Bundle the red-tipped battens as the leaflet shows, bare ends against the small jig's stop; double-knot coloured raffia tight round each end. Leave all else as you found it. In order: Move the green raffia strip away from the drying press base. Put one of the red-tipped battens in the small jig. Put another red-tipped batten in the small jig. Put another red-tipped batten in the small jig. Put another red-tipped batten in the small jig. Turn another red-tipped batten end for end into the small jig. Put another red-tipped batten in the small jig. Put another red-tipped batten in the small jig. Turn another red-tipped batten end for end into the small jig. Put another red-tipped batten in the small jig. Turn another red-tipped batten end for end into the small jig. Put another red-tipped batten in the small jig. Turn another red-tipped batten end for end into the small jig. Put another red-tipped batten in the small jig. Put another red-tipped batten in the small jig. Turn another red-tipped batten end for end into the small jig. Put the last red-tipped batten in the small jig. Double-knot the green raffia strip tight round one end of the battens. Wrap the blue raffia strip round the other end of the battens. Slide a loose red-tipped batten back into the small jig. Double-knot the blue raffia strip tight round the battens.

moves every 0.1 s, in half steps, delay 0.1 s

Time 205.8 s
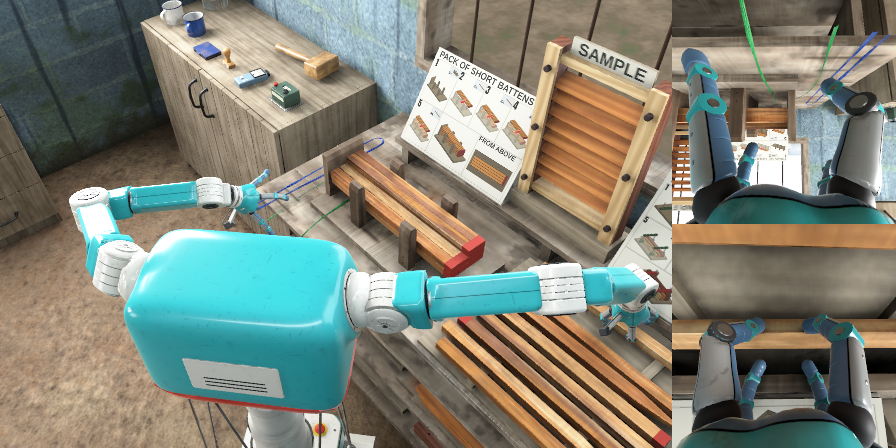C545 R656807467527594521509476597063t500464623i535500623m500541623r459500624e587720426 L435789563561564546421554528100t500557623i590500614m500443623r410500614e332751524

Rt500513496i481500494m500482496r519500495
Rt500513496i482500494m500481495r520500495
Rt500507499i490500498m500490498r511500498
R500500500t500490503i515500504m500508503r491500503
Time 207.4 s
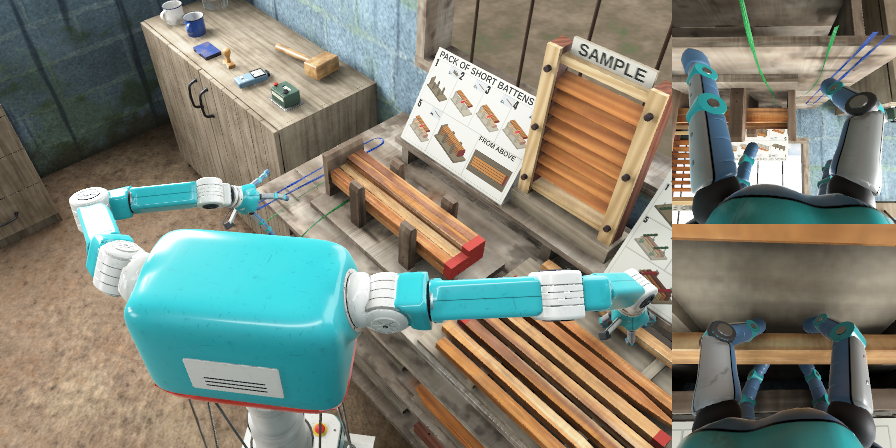C545 R657812467526594521509476597056t500465623i536500623m500535623r466500623e588725427 L435789563561564546421554528100t500557623i590500614m500443623r410500614e332751524

Rr497500501
Rm500501500
R499498496
R496498493500502500500
R491496490497502503500r499500500
R488494489493500511500r501500499
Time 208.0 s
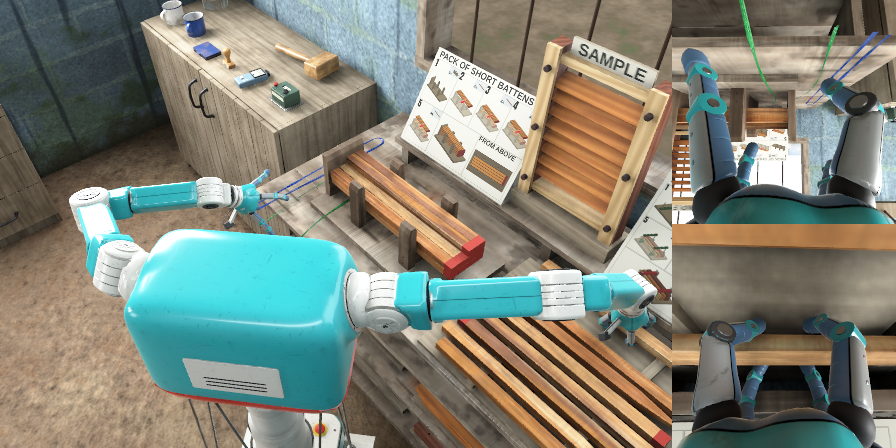C545 R657812467527594521510476596057t500465623i536500623m500536623r464500624e588725427 L435789563561564546421554528100t500557623i590500614m500443623r410500614e332751524

R489494491487500517500m500499500
R489492493483500520500
R492490494482500523500r501500500
R494490496482498523500
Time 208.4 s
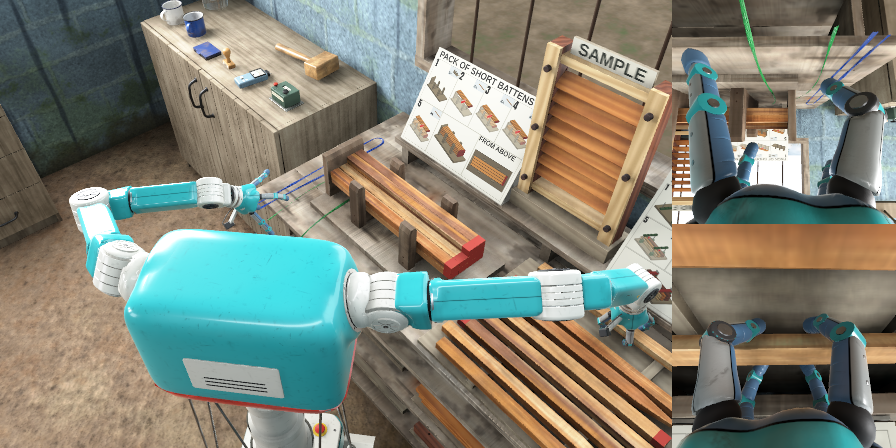C545 R655811465518597514512483598058t500465623i536500623m500536623r464500623e588727428 L435789563561564546421554528100t500557623i590500614m500443623r410500614e332751524

R497494497487500517500
R497496497492500509500
hold
R499498498500500500500
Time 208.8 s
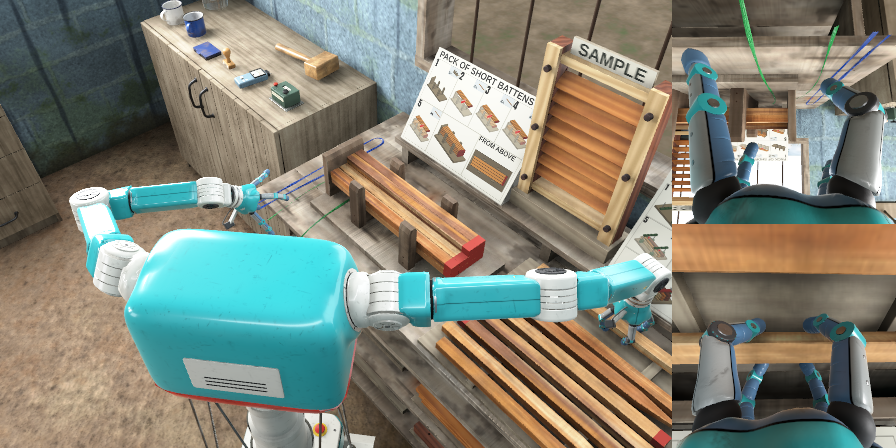C545 R653810464503600503513496599058t500465623i536500623m500536623r464500623e589734434 L435789563561564546421554528100t500557623i590500614m500443623r410500614e332751524

Rm500499500
hold
Rt500508500i492500500m500491500r508500500
Rt500511500i488500500m500488500r512500500
Rt500511500i488500500m500497500r512500500
